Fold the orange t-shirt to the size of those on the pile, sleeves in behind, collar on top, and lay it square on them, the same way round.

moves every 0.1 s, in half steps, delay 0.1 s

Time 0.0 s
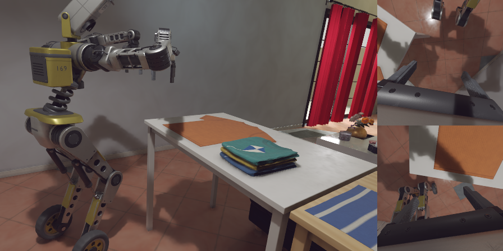C515 R470529555500600500583500444110e474500488 L418527623500600500417500555110e351485648

hold
B500500498
B500500494
B500500488
B500500481
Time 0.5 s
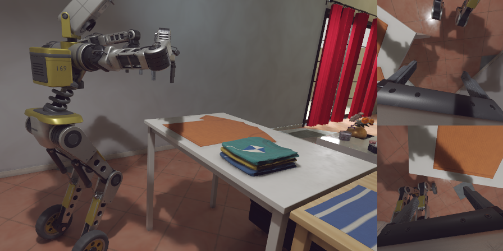C515 R471529553500600500582500443110e473500485 L420527622500600500418500557110e353485648

B500500475
B500500469
L502500499 B500500463
R501500497 B500500457
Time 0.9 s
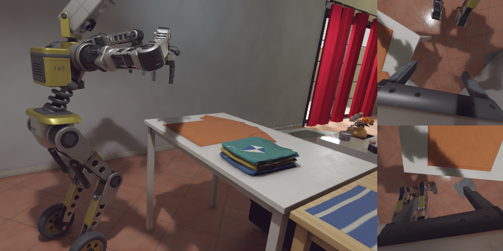C515 R471529542500600500576500436110e467500475 L427527616500600500423500564110e363485648

B500500452
B500500447
B500500443
B500500438
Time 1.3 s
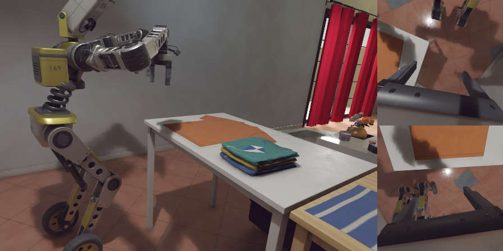C515 R469529523500600500565500424110e454501458 L437527604500600500435500576110e379485645

B500500434
B500500430
B500500427
B500500424
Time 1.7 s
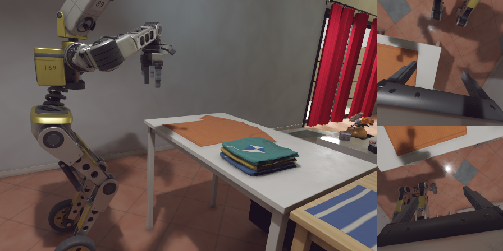C515 R462529500500600500548500412110e434501439 L448527585500600500452500588110e400485638

R499500498 B500500421
L499500498 B500500419
B500500418
B500500417
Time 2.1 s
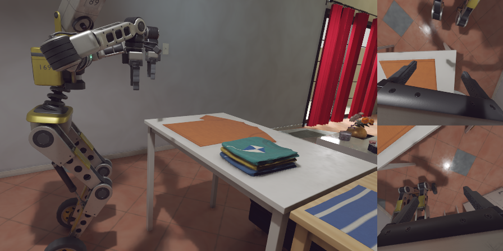C515 R448529475500600500525500403110e405501423 L455527561500600500475500597110e422485624

B500500416
B500500415
B500500415
B500500416
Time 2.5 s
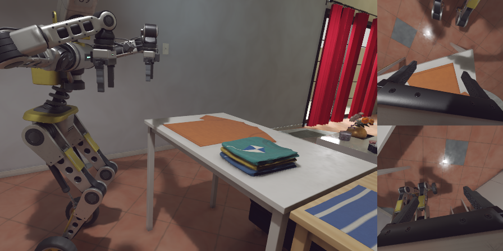C515 R427529454500600500499500400110e373501414 L456527535500600500501500600110e440485604

B500500418
B500500420
B500500422
B500500424
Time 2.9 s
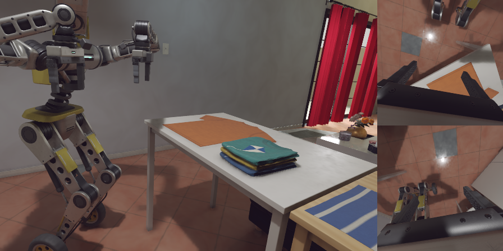C515 R403529439500600500475500403110e340501414 L451527511500600500525500597110e452485582

B500500426
B500500430
B500500434
R501500502 B500500438
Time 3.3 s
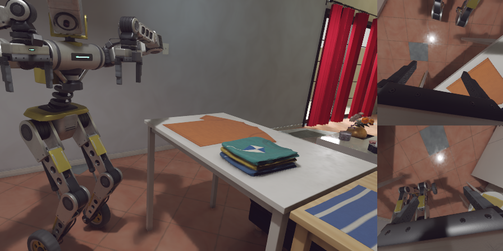C515 R379529431500600500454500411110e313501420 L441527491500600500545500589110e458485560

B500500443
B500500448
B500500452
B500500457
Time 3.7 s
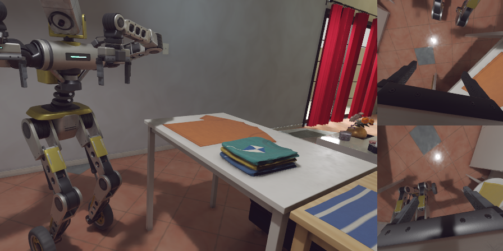C515 R360529429500600500440500420110e293501429 L431527478500600500559500580110e459485543

R502500499 L503500501 B500500464
B500500470
B500500475
B500500481
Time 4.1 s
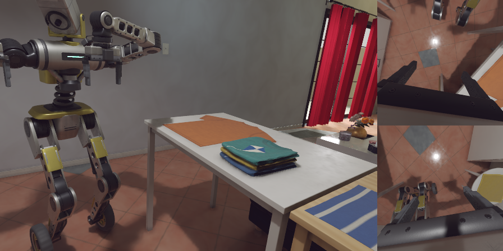C515 R349529429500600500433500426110e282500436 L425527471500600500567500574110e459485533

B500500487
R503500501 L501500502
B504500499
B513500500
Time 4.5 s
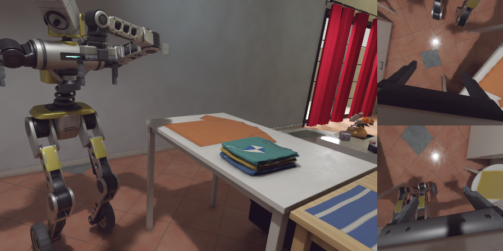C515 R347529429500600500431500427110e280500437 L423527469500600500569500573110e459485531

B526500500
B539500500
B550500500
B557500500
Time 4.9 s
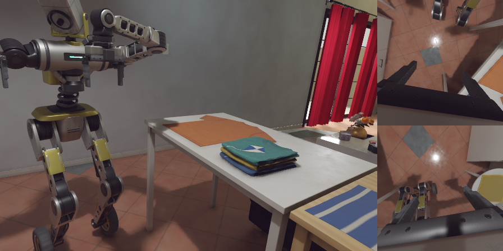C515 R358529418500600500431500427110e291500426 L435527458500600499569500573110e470485520

B561500500
B562500500
B560500500
B555500500
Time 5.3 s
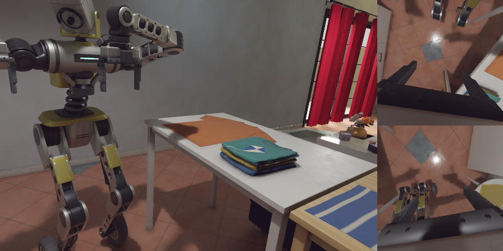C515 R378529400500600500431500427110e311500408 L454527440500600500569500573110e490485501

B547500500
B536500500
B524500500
B512500500
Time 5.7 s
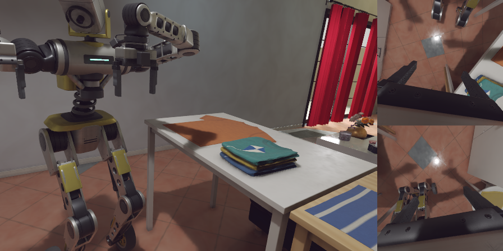C515 R390529388500600500431500427110e323500396 L467527428500600500569500573110e502485490

B503500502
B501500508
B503500516
B506500524
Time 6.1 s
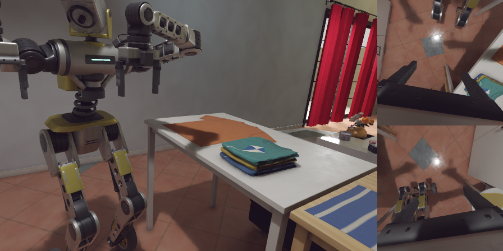C515 R394529387500600500433500426110e327500393 L469527429500600500567500574110e503485491

B509500531
B511500538
R502500499 B512500544
L503500501 B514501551
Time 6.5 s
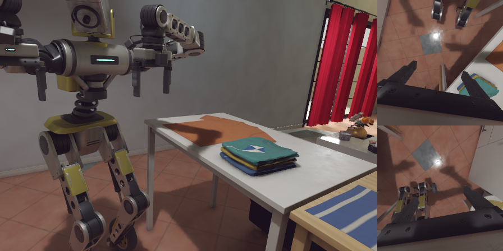C515 R410529384500600500442500419110e343500383 L480527434500600500558500581110e507485500

L501500502 B515501557
R503500501 B516501562
B517501566
B519501571
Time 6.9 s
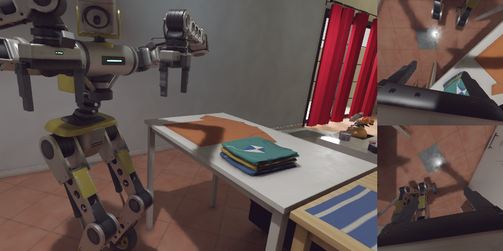C515 R438529384500600500458500409110e372500370 L497527446500600500542500591110e511485516

B520501575
L501500502 B520502578
B520502580
B521502582
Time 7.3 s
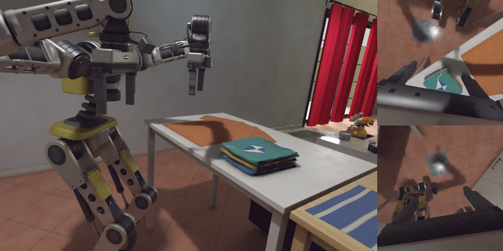C515 R472529391500600500480500402110e411500362 L515527466500600499519501598110e512485537

B522501583
B522501583
B521502582
B521502581
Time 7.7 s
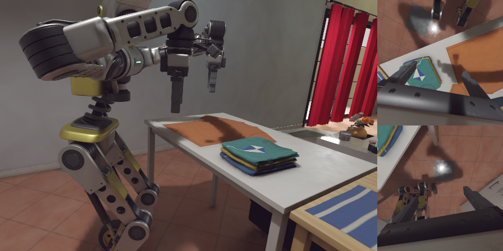C515 R505529407500600500506500400110e453500364 L528527490500600500494500600110e507485559

B521502579
B520501577
B519501573
B518501570
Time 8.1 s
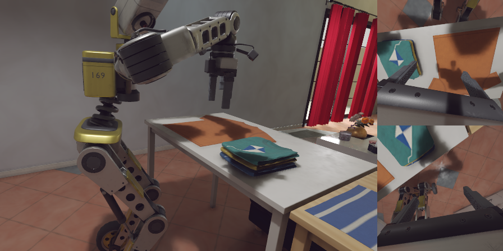C515 R532529429500600500529500404110e491500375 L535527516500600499471501596110e498485577

B517501565
B516501560
B514501555
B512501549
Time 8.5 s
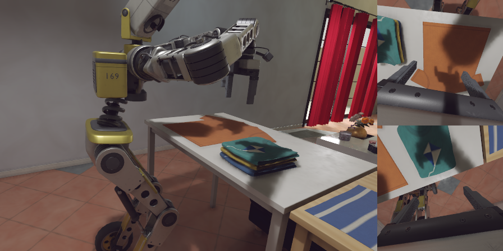C515 R549529451500600500546500411110e519500390 L535527536500600499454501589110e488485590

B511500542
R499500498 L501500497 B509500535
B507500529
B506500521
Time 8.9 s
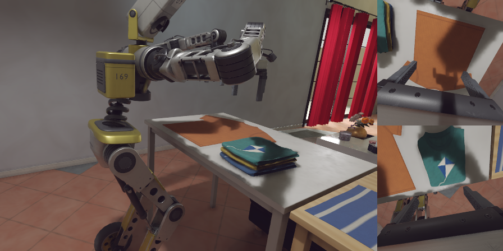C515 R557529465500600500556500417110e534500402 L534527548500600500444501583110e481485596

B504500514
R501500497 L502500499
hold
hold
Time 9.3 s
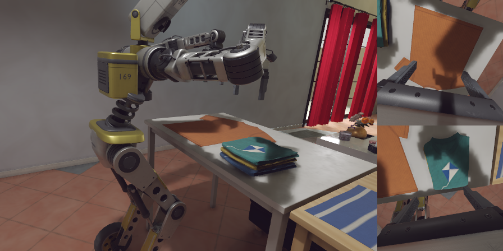C515 R558529468500600500558500418110e537500404 L533527551500600500442501581110e480485598

hold
hold
hold
R482504520500500500497 L501506521500500500497
R463510543500500500494 L500512542500500500494
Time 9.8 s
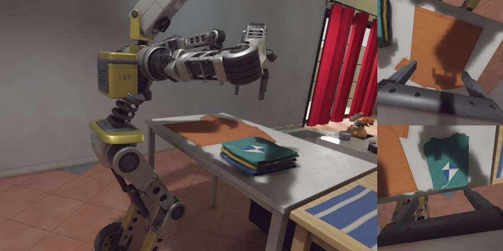C515 R557530470500600500558500418108e538499405 L534527552500600500442500581107e479485599

R452512560 L499516557
R448514564500500500496 L500516558500500500496
R444518566 L501518560
R439518570501500502495 L500520566500502500495
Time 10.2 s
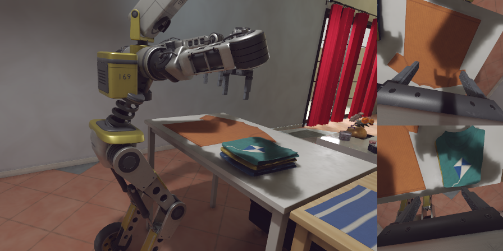C515 R546533483501600499558499418100e543487412 L534531565500600500442500581100e474488605

R437520573501502502500 L500522570
R436522576502502499495 L501524572500500500495
R436524579 L503526571
R434524580501500502495e519436612 L501528572500500500495
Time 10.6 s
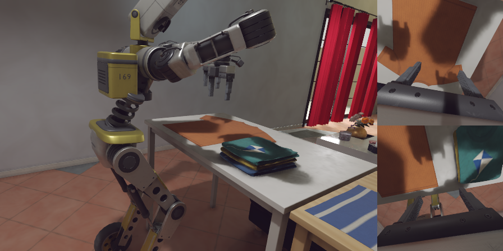C515 R532538500501600499557499418090e549473431 L534536581500600499442501582090e469492610

R432526581e511442622 L502528573
R432526581503500501495e505456628 L501528572502502499495
R434528580503500501500e499468629 L502530569
R436530579501500502494e489480628 L504532568500500500494
